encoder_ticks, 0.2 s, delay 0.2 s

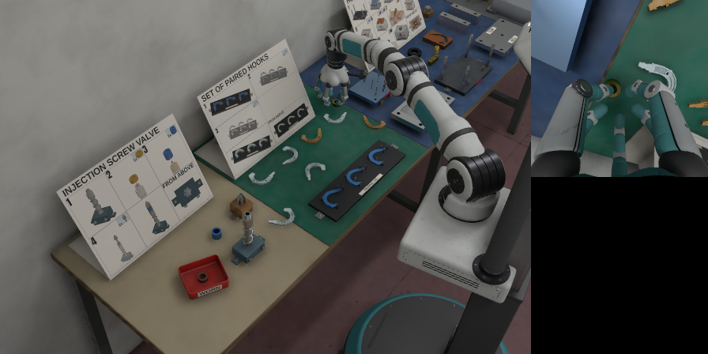R joints 37 72 40 0 68 -91, 650 -444 36, 0 0 -100, 59 80 0, 40, tips 0 -28 146, 27 -8 147, 16 22 147, -16 22 147, -27 -8 146. Torso joints 670. Base. Camera -34 1264 1512, 34 -61 -72, -87 -49 0
2469,2872,2502,2049,2818,1017,40,0,-28,146,27,-8,147,16,22,147,-16,22,147,-27,-8,146,670,0,0,2048

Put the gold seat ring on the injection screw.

2485,2878,2493,2049,2821,1002,40,0,-29,146,27,-8,147,17,23,147,-17,23,147,-28,-8,147,670,0,0,2048
